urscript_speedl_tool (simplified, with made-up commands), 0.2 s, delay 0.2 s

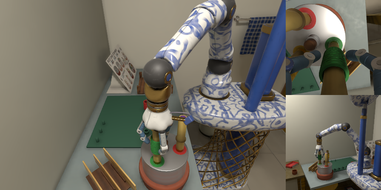R 28 426 371, 0 100 0, -72 0 -69, 51, tips 0 -33 146, 29 17 146, -30 17 146. Camera 692, -3 54 84, 100 5 0

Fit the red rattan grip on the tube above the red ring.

speedl(in_tool([-0.006, 0.001, -0.153, 0.00, 0.00, 0.00]), a=5)
rq_move(150)
set_thumb([0.000, 0.000, 0.000])
set_index([0.000, 0.000, 0.000])
set_middle([0.000, 0.000, 0.000])
